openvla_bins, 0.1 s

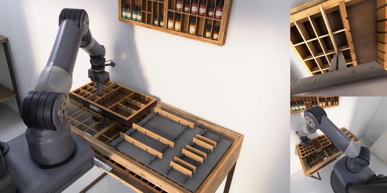R -240 -27 1489, -2 86 51, 80 32 -51, 3. Base. Camera 780, 3 -86 -51

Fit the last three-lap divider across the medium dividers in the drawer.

128 129 129 128 128 128 0 128 128 128
